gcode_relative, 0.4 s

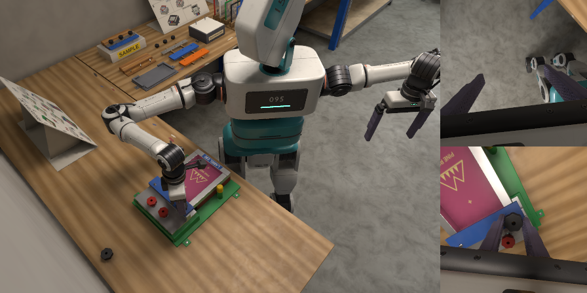R 381 -338 109, 0 0 -100, 99 10 0, 38. L 280 349 289, 0 0 -100, 0 -100 0, 128. Base. Camera 932 -223 1026, -66 3 -75, 7 100 -2

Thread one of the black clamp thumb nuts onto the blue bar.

T1 G91 G1 X0.0 Y0.0 Z0.0 A0.4 B0.0 C-35.5 S27.6
